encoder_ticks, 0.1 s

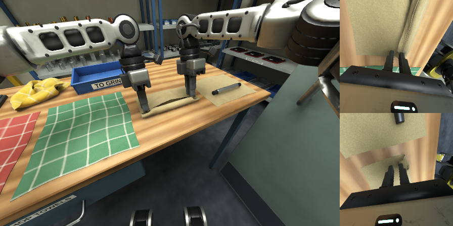R joints 111 12 -115 60 -57 98 -72, 504 -106 874, -23 -11 -97, -88 -39 25, 15. L joints 102 26 -92 88 116 -94 -3, 425 67 874, -23 -11 -97, -89 -39 25, 15. Torso joints 242. Base. Head -3 43. Camera 123 -4 1120, 73 -4 -68, -5 -100 0
3316,2179,741,2732,1395,3164,1233,15,3212,2345,1000,3049,3363,979,2014,15,242,0,0,2048,2016,2537

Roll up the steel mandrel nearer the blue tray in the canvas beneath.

3330,2190,748,2749,1391,3152,1240,15,3229,2341,1001,3055,3353,972,2024,15,242,0,0,2048,2017,2537
